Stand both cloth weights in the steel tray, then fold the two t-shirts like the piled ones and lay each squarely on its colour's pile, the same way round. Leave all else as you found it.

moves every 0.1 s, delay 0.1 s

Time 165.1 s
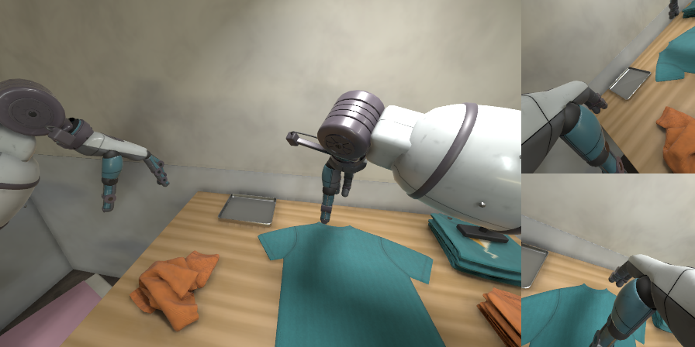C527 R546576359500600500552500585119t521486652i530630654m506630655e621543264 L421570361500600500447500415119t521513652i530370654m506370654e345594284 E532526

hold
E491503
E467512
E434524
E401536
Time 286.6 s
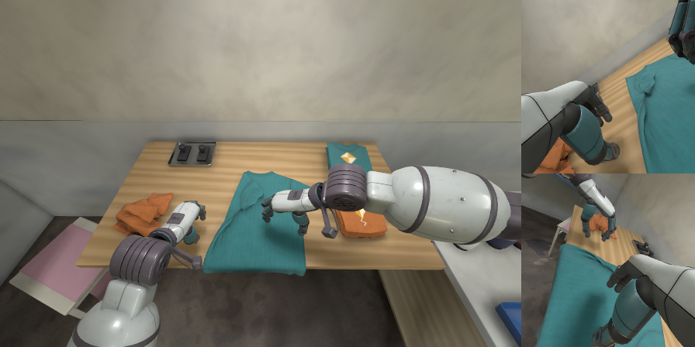C548 R518643327500600500411500545089t521503653i530613655m506613655e649576278 L449650325501597526495526404044t521474653i530410655m505410654e417653187 E500548

R504495512
R502498507
hold
hold
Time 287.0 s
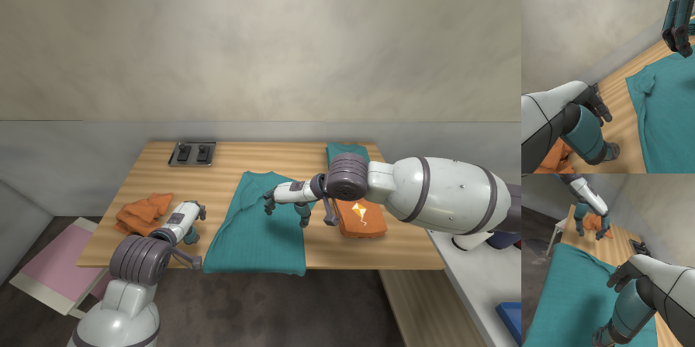C548 R519641330500600500411500545089t521503653i530613655m506613655e649575279 L449650325501597526495526404044t521474653i530410655m505410654e416653187 E500548

hold
B496500500
B486500500
B472500500
B458500500
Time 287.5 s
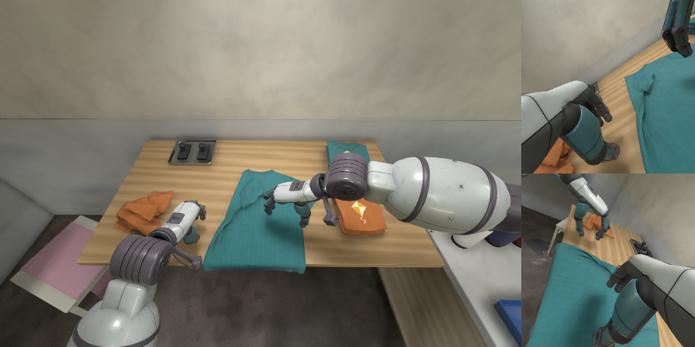C549 R519642330500600499411501545089t521503653i530613655m506613655e649575278 L449650325501597525495525403044t521474653i530410655m505410654e416653187 E500548

B447500500
B442500500
B441500500
B445500500
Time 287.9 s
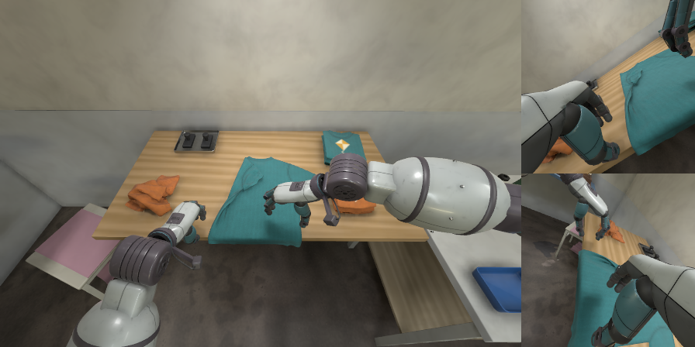C548 R519641330500600500411500545089t521503653i530613655m506613655e649575279 L449650326501597526495526404044t521474653i530410655m505410654e416654188 E500548

B452500500
B463500500
B477500500
hold
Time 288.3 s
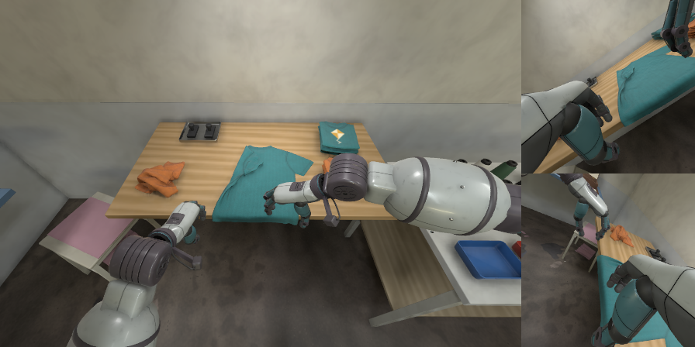C548 R519641331500600500411500545089t521503653i530613655m506613655e649575282 L449650326501596526495526404044t521474653i530410655m505410654e416654190 E500548

hold
hold
hold
hold
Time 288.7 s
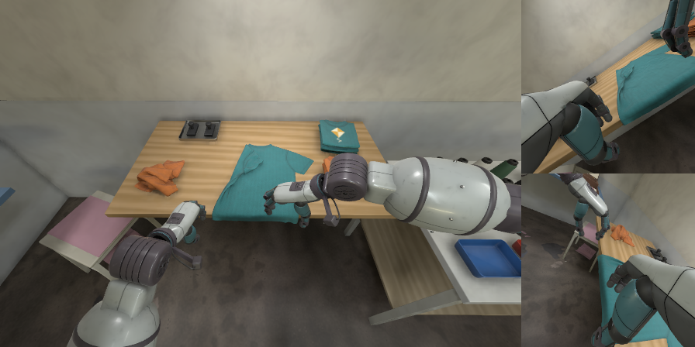C549 R519642330500600500411500545089t521503653i530613655m506613655e649575278 L449650325501597525495525403044t521474653i530410655m505410654e416653186 E500548

hold
L500500500
hold
hold
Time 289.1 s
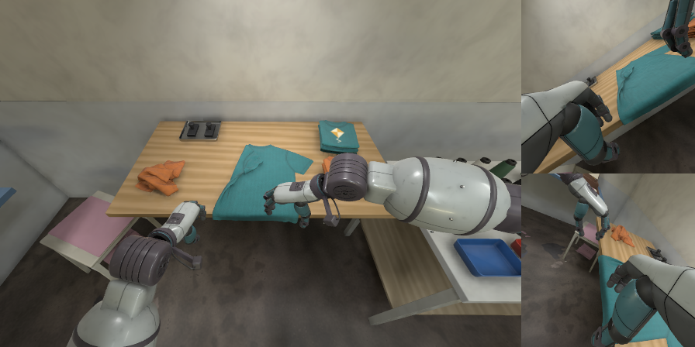C548 R519641330500600500411500545089t521503653i530613655m506613655e649575279 L449650325501597526495526404044t521474653i530410655m505410654e416653187 E500548

hold
hold
Le482496503
Le466491506
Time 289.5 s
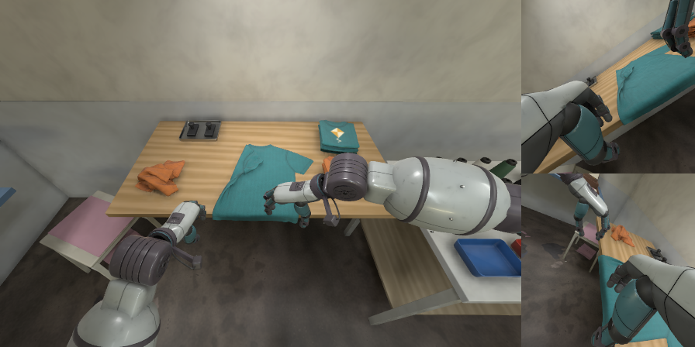C548 R519641330500600500411500545089t521503653i530613655m506613655e648575279 L449650325501597526495526404044t521474653i530410655m505410654e413653188 E500548

Le462488508
Le463487509
L500500500e463486510
Le464486511
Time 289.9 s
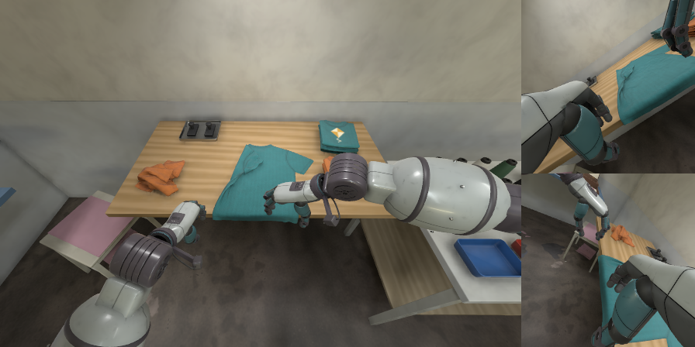C548 R519641330500600500411500545089t521503653i530613655m506613655e649575279 L449650325501597526495526403044t521474653i530410655m505410654e398647191 E500548

Le465485512
L500500500e466483512
Le468482513
Le469482514
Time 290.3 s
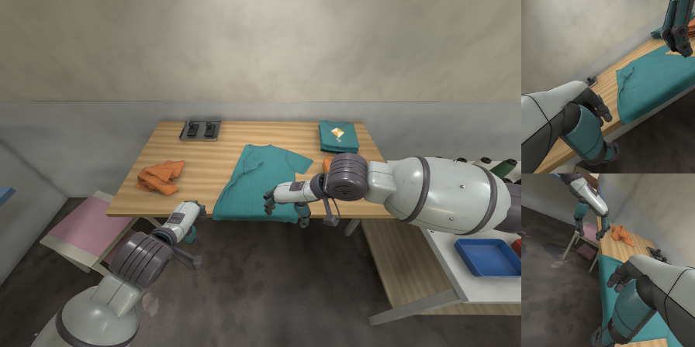C548 R519641330500600500411500545089t521503653i530613655m506613655e649575279 L449650325501597526495526404044t521474653i530410655m505410654e383641197 E500548

L501500500e470482515
Le471481516
Le472480516
Le473479517
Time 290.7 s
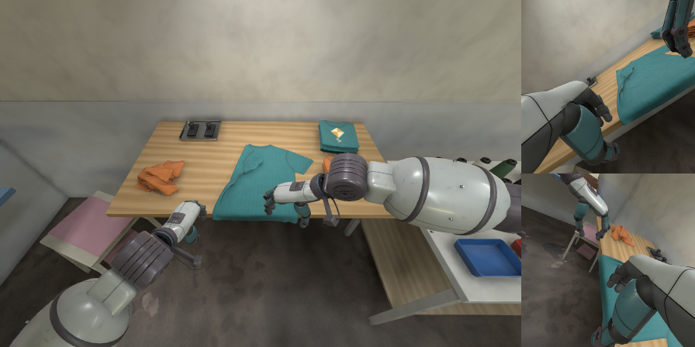C548 R519641330500600500411500545089t521503653i530613655m506613655e649575279 L449650325501597526495526403044t521474653i530410655m505410654e374635202 E500548

Le474479517
Le476479518
L501500500e478479518
L501500500501500500500e481481514
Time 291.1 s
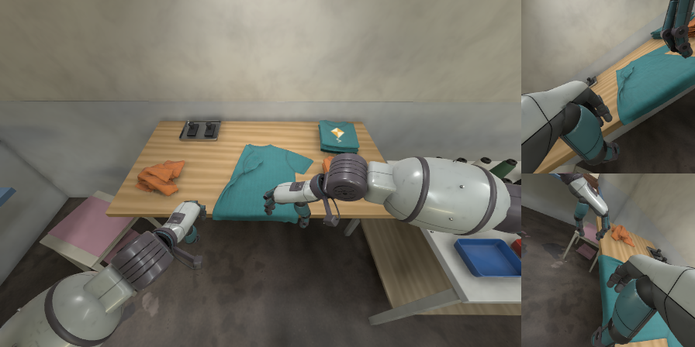C548 R519641330500600500411500545089t521503653i530613655m506613655e649575279 L449650325501597526495526403044t521474653i530410655m505410654e360624211 E500548

L501503499504500500500e491491500
L502505498508500499500
L503507498513499499500
L503509498517498499500
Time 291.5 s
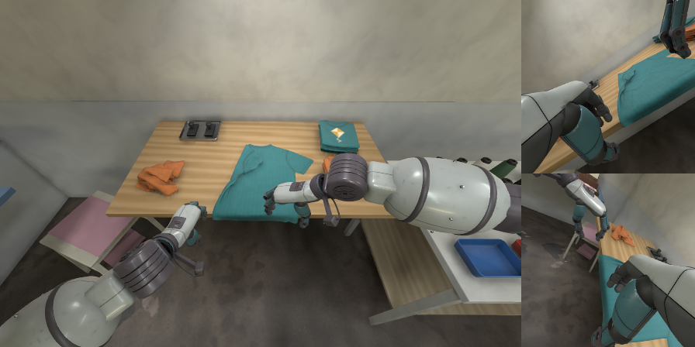C548 R519641330500600500411500545089t521503653i530613655m506613655e649575279 L450651325501594534496534406044t521474653i530410655m505410654e359622209 E500548

L504511497518498500500
L504512498518498500500e526515457
L504512498518499500500e531516457
L504512499518499500500e538518455
